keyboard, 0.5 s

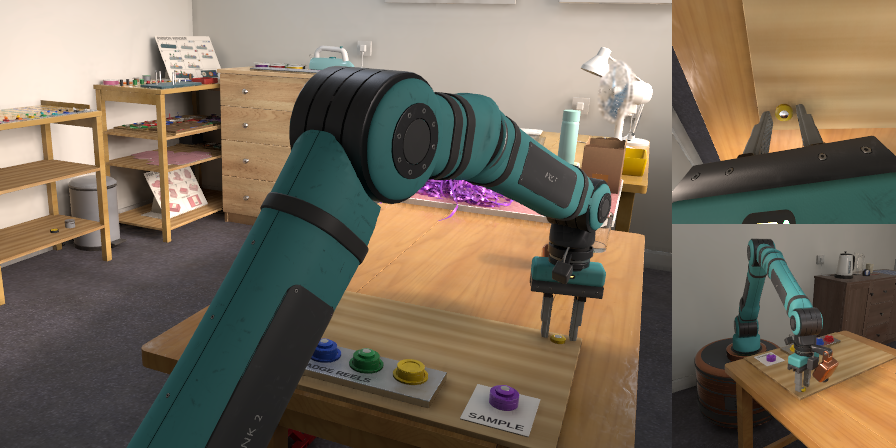R 389 479 1014, 0 100 0, -97 0 22, 34. Camera 508, 1 29 96, 100 -3 0

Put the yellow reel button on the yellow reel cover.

> f2 x14
